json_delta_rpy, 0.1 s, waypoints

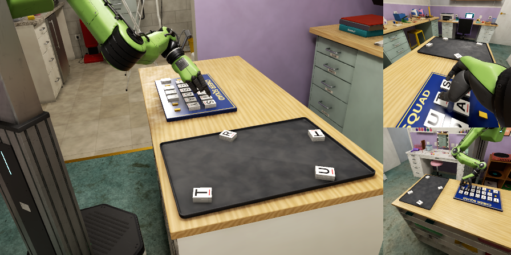R 283 -504 948, 35 -38 -86, -76 -65 -2, 22, tips 15 21 124, 15 72 126, 6 44 74, -10 40 66. Base. Camera -612 -930 1344, 77 42 -48, 45 -89 -7

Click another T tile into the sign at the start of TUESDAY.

{"arm": {"position": {"x": -0.2, "y": 0.5, "z": 0.1}, "rotation": {"roll": 0.5, "pitch": -0.1, "yaw": 0.0}, "grip": 0.22, "thumb": {"thumb_x": -0.1, "thumb_y": 0.1, "thumb_z": 0.0}, "index": {"index_x": -0.2, "index_y": 0.0, "index_z": 0.0}, "middle": {"middle_x": -0.1, "middle_y": 0.0, "middle_z": 0.1}, "ring": {"ring_x": 0.0, "ring_y": 0.0, "ring_z": 0.1}}, "base": {"forward": 0.0, "left": 0.0, "turn_left": -1.3}}
